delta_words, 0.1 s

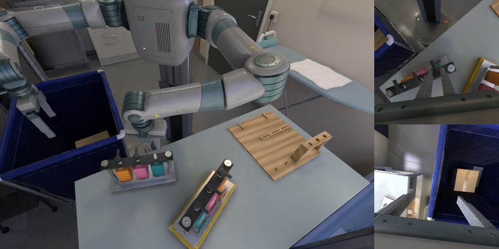R -597 559 505, 0 100 0, -46 0 89, 128. L -126 558 393, 2 98 21, 100 0 -8, 22. Base. Camera 789, 1 74 67, 100 -1 0

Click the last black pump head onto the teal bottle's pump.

R right 0 tipaway 0 L left 1 down 24 near 11 ccw 1 close 10 B500500500
